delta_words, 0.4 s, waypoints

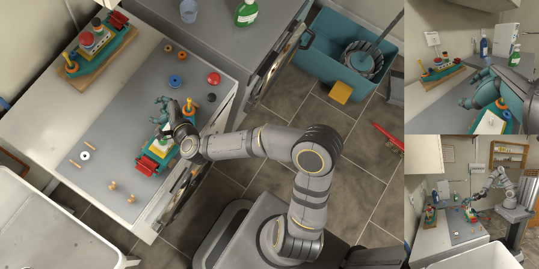R -86 1103 433, -72 66 23, 26 -5 96, 26, tips 12 13 105, 13 66 106, 5 37 62. Base. Camera 1264, 4 95 31, 100 -5 0

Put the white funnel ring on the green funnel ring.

R left 119 down 26 near 52 ccw 23 tipright 9 open 1t500500500i500500500m500499499
